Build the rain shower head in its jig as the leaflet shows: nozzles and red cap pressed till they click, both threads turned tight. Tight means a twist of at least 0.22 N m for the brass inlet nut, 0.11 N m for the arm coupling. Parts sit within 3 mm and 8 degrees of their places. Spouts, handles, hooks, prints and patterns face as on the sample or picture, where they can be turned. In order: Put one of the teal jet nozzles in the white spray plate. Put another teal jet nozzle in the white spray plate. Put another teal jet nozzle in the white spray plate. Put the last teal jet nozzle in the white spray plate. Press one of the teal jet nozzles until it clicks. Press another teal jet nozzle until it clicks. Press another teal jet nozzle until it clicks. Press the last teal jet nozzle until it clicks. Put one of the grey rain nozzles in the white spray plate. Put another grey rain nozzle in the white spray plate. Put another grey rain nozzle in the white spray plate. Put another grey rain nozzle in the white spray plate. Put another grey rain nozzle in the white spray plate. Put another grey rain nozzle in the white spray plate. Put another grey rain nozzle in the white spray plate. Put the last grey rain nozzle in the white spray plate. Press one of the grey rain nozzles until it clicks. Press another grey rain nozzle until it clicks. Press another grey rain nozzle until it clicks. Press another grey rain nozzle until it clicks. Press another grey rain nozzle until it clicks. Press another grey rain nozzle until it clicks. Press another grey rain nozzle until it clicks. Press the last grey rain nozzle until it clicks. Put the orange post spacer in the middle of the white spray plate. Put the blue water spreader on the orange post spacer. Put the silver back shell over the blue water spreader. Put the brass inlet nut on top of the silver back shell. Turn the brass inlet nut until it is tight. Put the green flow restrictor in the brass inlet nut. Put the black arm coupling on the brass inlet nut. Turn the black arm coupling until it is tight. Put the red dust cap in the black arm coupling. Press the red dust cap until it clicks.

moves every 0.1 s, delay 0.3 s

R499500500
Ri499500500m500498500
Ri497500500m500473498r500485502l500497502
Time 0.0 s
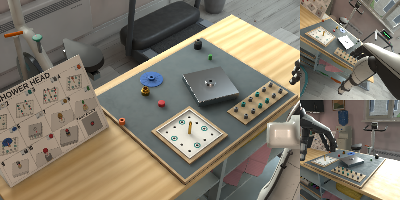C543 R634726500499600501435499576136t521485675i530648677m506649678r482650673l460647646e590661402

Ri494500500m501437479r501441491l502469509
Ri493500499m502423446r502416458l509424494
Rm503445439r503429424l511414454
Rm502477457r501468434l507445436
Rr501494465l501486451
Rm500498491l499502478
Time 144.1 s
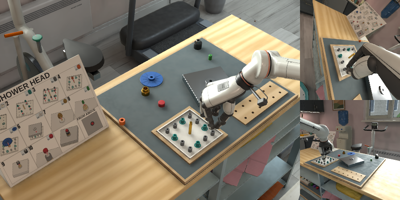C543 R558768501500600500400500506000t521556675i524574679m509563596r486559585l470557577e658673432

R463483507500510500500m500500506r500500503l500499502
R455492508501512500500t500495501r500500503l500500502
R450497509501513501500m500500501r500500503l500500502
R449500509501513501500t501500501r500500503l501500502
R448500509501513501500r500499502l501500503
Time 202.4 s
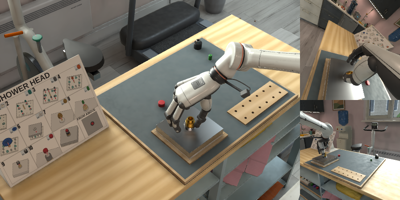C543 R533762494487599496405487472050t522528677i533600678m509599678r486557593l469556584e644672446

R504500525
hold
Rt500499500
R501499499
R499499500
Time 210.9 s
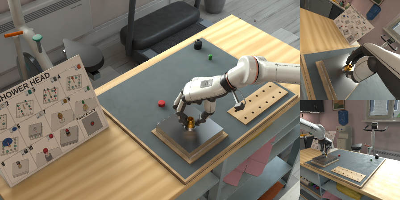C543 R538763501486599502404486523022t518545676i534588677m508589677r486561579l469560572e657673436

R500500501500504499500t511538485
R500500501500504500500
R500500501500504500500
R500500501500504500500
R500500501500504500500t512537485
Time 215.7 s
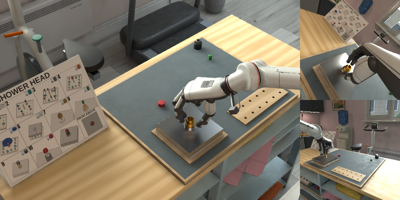C543 R538762501486599505408485537040t522536676i533597678m509597677r486557593l469557583e660674434

R500500502500483500500l501500501
R501499501500483501500
R501500501499482501500
R501499502499482500500
R501500501499483500500
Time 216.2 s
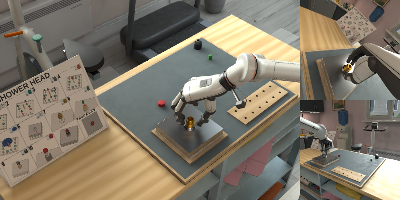C543 R538763502487599502402487513040t522536676i533597678m509597677r486557593l469556584e654673437

R501500501499483500500
R501500501499485500500
R500500501499491500500
hold
hold
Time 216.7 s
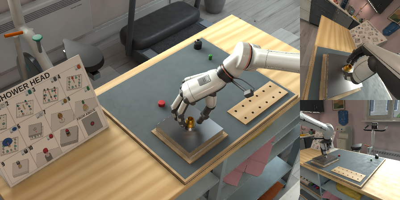C543 R538763502486599498403486480040t522536676i533597678m509597677r486557593l470556584e646672445

hold
R501499499t500503500i500498500m500498500
R501499498500500499500t500508500i500493500m500492500
Rt500511500i500490500m500489500
Rt500510500i500490500m500490500
Rt500509497i500498499m500497498r500500499l500500499
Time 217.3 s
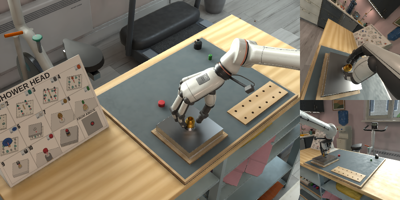C543 R538763502487599496405486472039t522536676i533596678m509597677r486557593l470556584e643673448

Rt502524491i498492496m499491494r500500496l500500496
Rt504538484i497485493m499484491l501500496
R501499500t504537485r500500496l501501496
Rt503537486i498482495m500482493r500500496l501501496
Rr500500496
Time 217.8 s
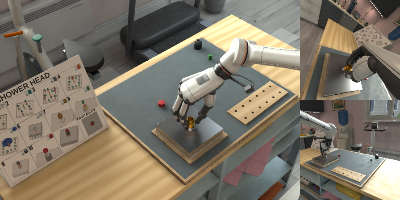C543 R538763501488599496405487472025t522544676i533590677m509590677r486557592l470556583e643673447

Rt503534487i498484495m499483493r500501496l500501497
Rt502528490i497488496m499486495r499501496l500501497
R501499500500504500500t502532488i497486495m499484494r499501496l500501497
R500499500500509500500t503536486i497484495m500483493r499501496l500501497
R500499500501510501500t503537485i497483494m500482492l500501497
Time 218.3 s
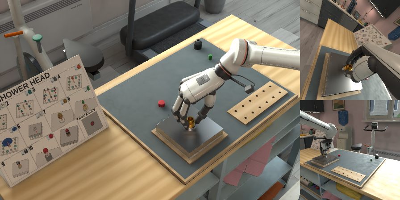C543 R538763501488599496405487472023t522545676i534588677m509590677r486557586l470557577e643673447

R500499500501510501500t504534487i497485495m500483493r500502498
R500499500500511500500t505537485i497484494m499481492
R500499500500511500500r500502499
R500499500501508500500t507538485r499502499
R500499501501505500500t509537485
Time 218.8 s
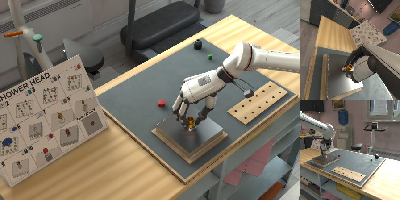C543 R538763501487599497402486485023t520545676i534588677m509590677r486559580l469559573e647672443

R500499501500504500500
R500499501500504500500
R500499501500504500500
R500499501500504500500
R500499501501504500500t511538485
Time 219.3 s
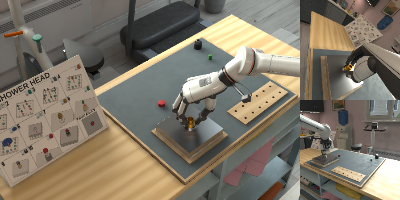C543 R538763501487599499401487498022t518545676i535587677m508590677r485561579l469559572e650672440

R500499501501505500500
R500499501500505500500
R500499501500504500500t512538485
R500499501500504500500
R501500500500499500500t513538484i496484494m499480491
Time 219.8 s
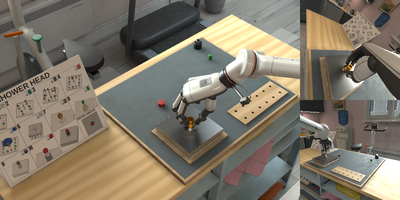C543 R538763501487599500401487504022t517545675i535587677m508590677r485561579l469559572e652672439

R501500500500498500500
hold
Rt514538485
hold
R500499501t509523493i497490497m500488495
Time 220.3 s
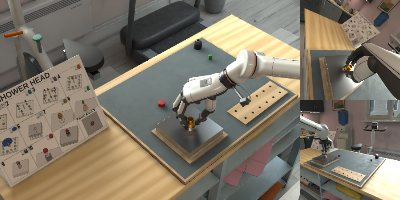C543 R538763501487599500401487505022t518545675i535587677m508590677r485561579l469559572e652673439

Rt501504499i499498499m500498499
Rt499500500i500501500m500501500
R501499500t500499499i500502500m500502500
Rt500499499i500502500m500502500
R501499500t501499500i500502500m500502500
Rt502493500i500507500m500506500r500498503l501498503
Rt503493501i499509501m501505500r500499505l500498505
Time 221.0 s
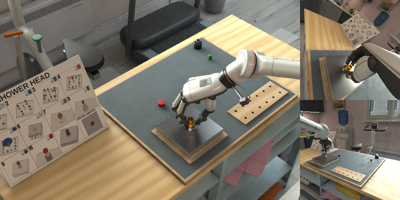C543 R538763501487599500401487506027t517543676i535589677m508592678r485561579l469559572e652673439

Rt502495501i499506501m501502500r501496507l501496506
R500499500t502498501i499501501r500498508l501498507
R500496500r500500505l501500505
R501488500t501500500i500499500r500501505l501501504
R502483503r500500503l501500503
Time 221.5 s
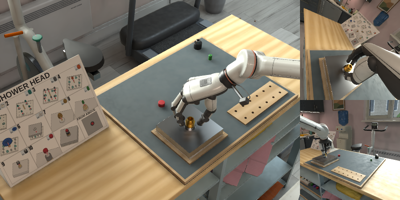C543 R538763501487599500401487506041t520536676i534598678m509598678r486558586l469556578e652673438

R504486511r500500503
R506490521500500499500r500499502l500500502
R510494532l500500501
R512495543499500498500
R513497550
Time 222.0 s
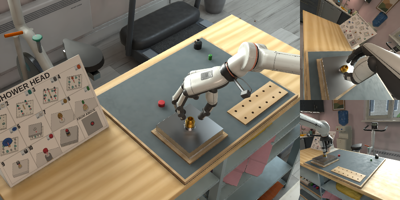C543 R539757504487599500401487506040t521535676i534597678m509597678r486558593l470555584e653673438

R515498554500500498500
R516499554501501498500
R515500553501501498500
R515500554501500497500
R515500555
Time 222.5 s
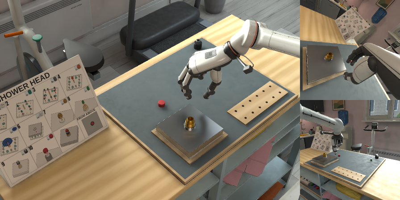C543 R545755530490599499401490506040t521535676i534597678m509597678r486557594l470555585e643673449

R515499554500501498500
R515499553500501498500
R515500554501500498500
R515500553501500498500
R515499553501501498500
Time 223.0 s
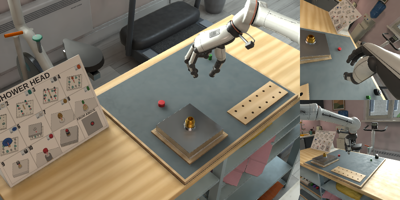C543 R553755560494600499400494506040t521535676i534597678m509597678r486557594l470555585e635677469

R515500553501501498500
R514503550501501498500
R513505547501500498500
R511509543
R510515537501501499500
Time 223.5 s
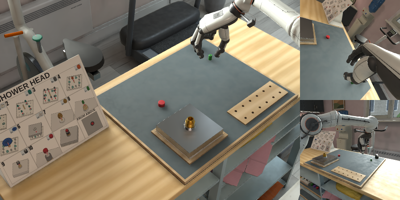C543 R561756589497600499400498506040t521535676i534597678m509597678r486557594l470555585e630691493

R507519526
R505520517502500499500
R502515508
R500509502501500500500
R499505499
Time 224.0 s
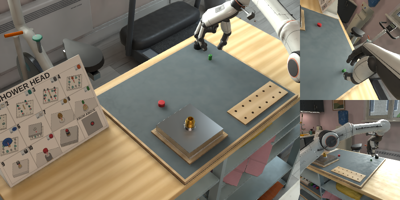C543 R566764609500600499400500507040t521535676i534597678m509597678r486557594l470555585e628712514

R500503499
hold
hold
hold
hold
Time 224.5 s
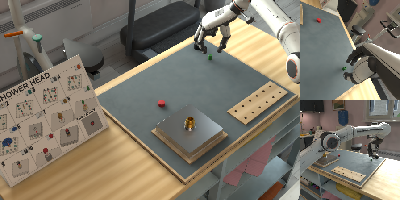C543 R566768611500600500400500506040t521535676i534597678m509597678r486557594l470555585e628714515

R500499498
hold
R499499498
hold
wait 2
R501501497t500503500i500497500m500497500
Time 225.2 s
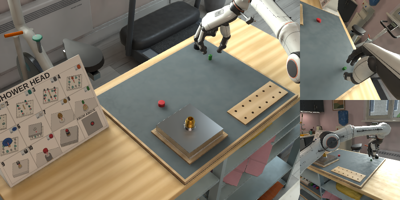C543 R566768610500600500400500506040t521535676i534597678m509597678r486557594l470555585e628714515

R501505495t500509500i500491500m500492500
R500507496t500504500i500498500m500499500
R500508498t501516496i499492498m500493498r500500497l501500497
R500509499500499500500t500502500i500496500m500497500r500500501l501500500
R501507499t500501501r500500501
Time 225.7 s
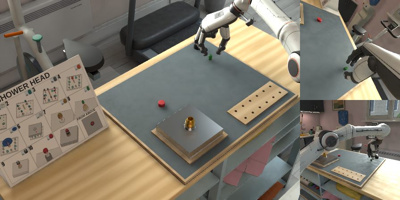C543 R566770609500600500400500507030t521541677i534592678m509592678r486557594l470555585e628712514

R501504499t499497502m500498501l500500502
Rt501509498i499495499m500495499r500500499l500500499
Rt502523493i498488497m500489496r500500496l500500496
R500498499t500499500i500501500m500500501r499500500l501500500
Rt499491503m500504502r500500502l500500502
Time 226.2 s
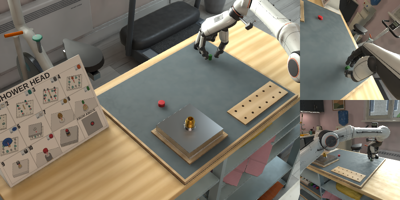C543 R566774609500600500400500506021t521545677i534587678m509588678r486557594l470555585e628712514

Rt499489503i501503501m500505502
Rt500499500i500498500m500499500r500501500l500501500
R499500499t501508498i500495499m500495499r500500496l501501497
Rt500506500i500495500m500495500r499500500l501500500
Rt500502501i500496500m500496500r500500501
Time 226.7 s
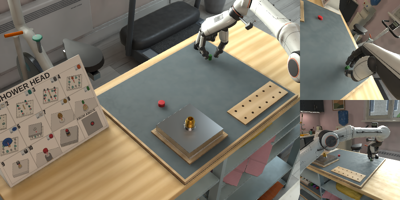C543 R566774609500600500400500506020t521546677i534587678m509587678r486557594l469555585e628712514

Rt500497501i500497500m500496500
Rt500496500i500495500m500495500
Ri500501500
Rt500499500m500496500
Rt500502500i500499500m501500500
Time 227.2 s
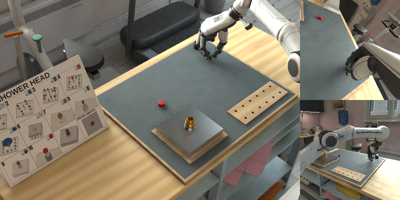C543 R566774609500600500400500506009t521550677i534580678m509580678r486557594l470556585e628712514

R500499499t501506499i500495499m500499499r500500498l500500499
Rt501508498i499494499m500498499r500500496l501500496
Rt500504499i499497499m499498499r500500496
Rt500504499r500500496l501501496
Rt500505499i499496499m500498499r500500496l501501496
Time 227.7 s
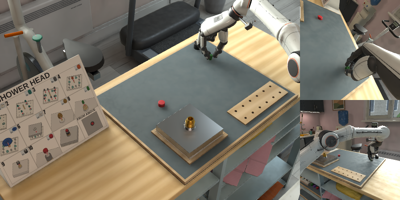C543 R566774609500600500400500506007t522550676i534578678m509577677r486557593l470556584e628712514

R500490499r500500496
R500477499t501507499i499495499m500497499r500501496l500501497
R499469494t501508498r500501496l500501497
R497468486r500501496l500501497
R494469474i499494498m500496498r499501496l500501497
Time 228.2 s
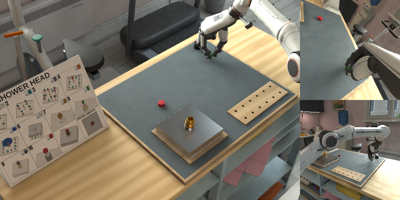C543 R565772609500600500400500506006t521550676i533578678m509576677r486557586l470557578e628712514

R491470463
R488472454t501509497r499502498l500501498
R486475450l500501499
R486479449r500502499
R486482447r500502499
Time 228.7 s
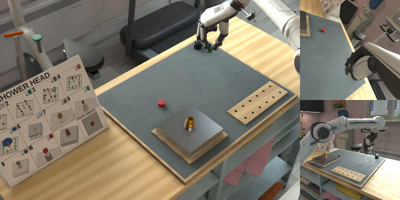C543 R562755597500600500400500506005t521551676i534578678m509576677r486558581l469558573e629701505

R486487447
R486491447
R485495445
R486497446500500500500
R486499446
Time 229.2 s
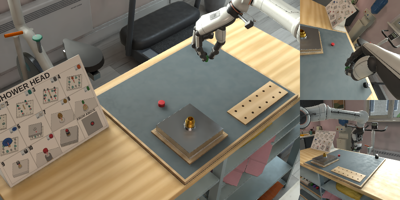C543 R555746569500600500400500506004t521551676i534578678m509576677r486561580l469559572e631683480

R486499445
R486500445
R486500447
R486501446
R486501445
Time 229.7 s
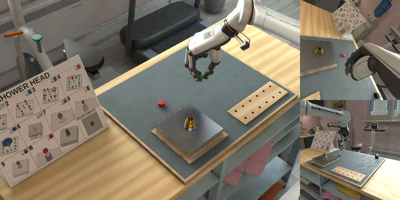C543 R547746539500600501400500506004t521551676i534578678m509576677r486561579l469559572e638674458

R487502450
R489502456
R492503467
R494503478
R497505488
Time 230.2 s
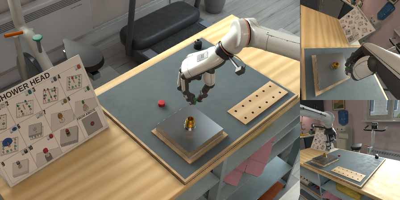C543 R540747510501600501400501506004t521551676i534578678m509576677r486561580l469559572e647672444

R500507495
R501507499
R500505501
R500503501
R501501500
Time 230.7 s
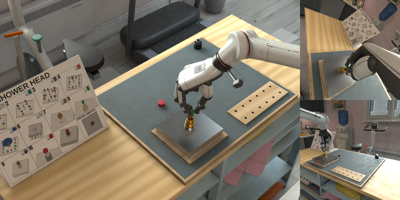C543 R538750501501600500400501506004t521551676i534578678m509576677r486561579l469559572e651672440

hold
Ri498493498
hold
hold
hold
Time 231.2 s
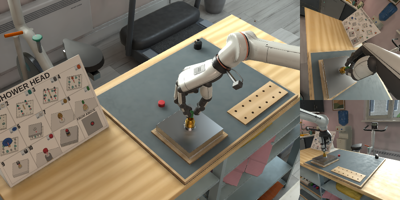C543 R537751501500600500400500506004t521551676i534578678m509576677r486561579l469559572e650672441

R501500501
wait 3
R501501500
R501503499
R501505499
R501506499
R501506500
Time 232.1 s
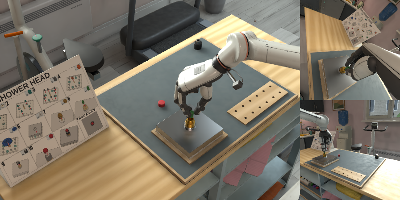C543 R537752502500600500400500506004t521551676i533577679m509576677r486561579l469559572e650672441

R501505500
R501503500
hold
hold
hold
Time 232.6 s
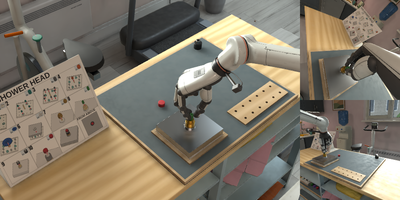C543 R537755501500600500400500506004t521551676i533577679m509576677r486561579l469559572e650672441

R501503500
R501506500
R501505500
hold
Ri499493497m500497499
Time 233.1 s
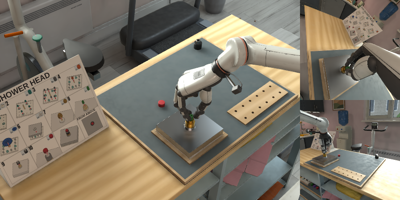C543 R537756501500600500400500506004t521551676i533578679m509576677r486561579l469559572e650672441

hold
Rt501506499i499495498m500498500
Rt500502500i499498500m500499500
R502500499t500499500i499501501m500501500
Ri500502500
